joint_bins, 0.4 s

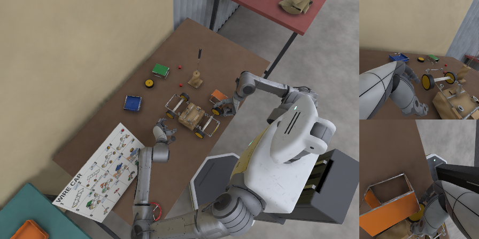R joints -16 44 -1 129 -112 83 -1, 349 -235 53, 63 59 -50, -64 2 -77, 35, tips 13 14 134, 16 81 135, 7 49 67, -11 46 60. L joints 31 46 -51 108 -133 30 -111, 517 2 70, -10 -76 -64, -99 13 0, 39, tips 12 -13 134, 16 -89 135, 7 -47 80, -11 -43 72. Torso joints 695. Base. Camera 236 330 1204, 21 -31 -93, -81 -58 1

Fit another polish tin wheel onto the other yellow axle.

135 121 118 134 118 132 140 48 127 128 128 128 128 128 128 128 128 128 128 128 128 128 128 128 128 128 128 95 128 128 128 128 128 128 128 128 128 128 128 128 128 128 128 128
